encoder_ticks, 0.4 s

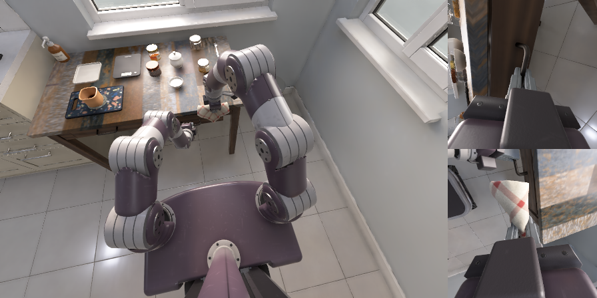R joints -16 36 20 83 -9 26 -66, 553 -62 861, 26 0 -96, 96 0 26, 17. L joints -12 62 44 64 1 -46 -83, 602 78 679, 81 -16 -57, -57 -1 -82, 10. Torso joints 648. Base. Camera 9 -11 1504, 44 -8 -89, -18 -98 0
1863,2454,2279,2993,1941,2346,1300,17,1913,2757,2545,2774,2054,1528,1103,10,648,0,0,2048

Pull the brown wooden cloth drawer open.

1861,2453,2281,2994,1938,2343,1304,9,1867,2658,2683,2922,2092,1353,1110,1,649,0,0,2048
